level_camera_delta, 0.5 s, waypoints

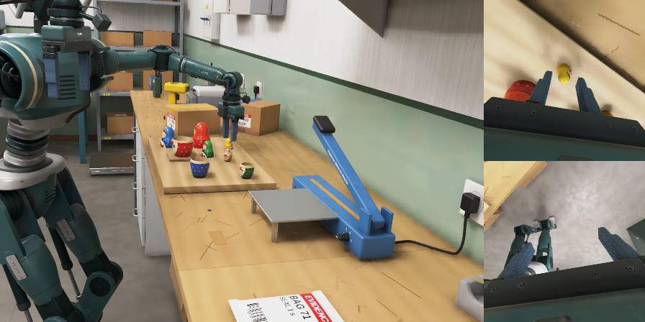R -339 151 967, 0 100 0, -17 0 -99, 110. L -23 422 1733, 0 100 0, 57 0 -82, 42. Base. Camera 1373, 2 28 96, 100 -5 0

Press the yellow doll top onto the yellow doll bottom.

R500500500 L500512500500501500495 B500499500
